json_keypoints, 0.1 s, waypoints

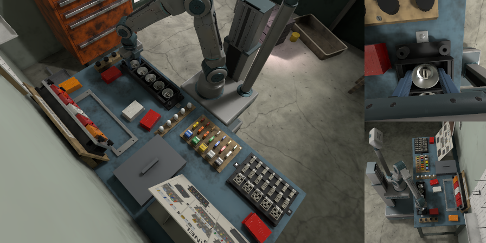R 314 -330 32, -1 0 -100, -100 -1 1, 52. Base. Camera 713 377 873, -36 -30 -88, -71 70 5
{"arm": {"points": [314.4, -330.6, 152.0, 349.7, -330.2, 31.7, 277.4, -330.7, 32.2]}, "base": [0.0, 0.0, 0.000]}

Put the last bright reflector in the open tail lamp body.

{"arm": {"points": [314.4, -330.7, 152.2, 354.6, -330.2, 31.9, 272.3, -330.7, 32.5]}}
